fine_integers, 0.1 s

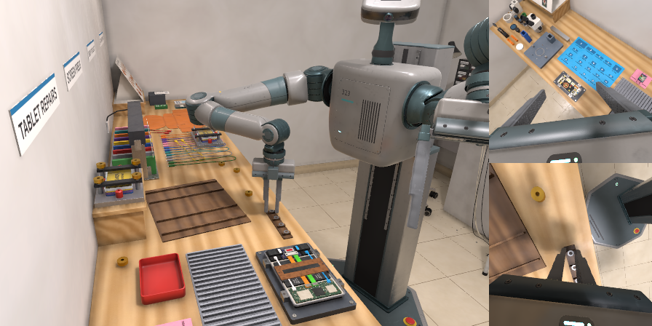R 385 -95 774, 0 0 -100, -75 66 0, 23. L 576 540 1103, 41 25 -88, 52 -85 0, 128. Base. Camera 1042 697 1361, -53 -76 -39, -82 57 1
38491,-9478,77388,-13009,28589,-59,2305,57621,54008,110293,-28112,-7904,-7154,12800,0,0,0

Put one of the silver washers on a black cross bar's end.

38524,-9489,77226,-13033,28641,50,805,57641,53985,110280,-28099,-7894,-7153,12800,-7,-14,0
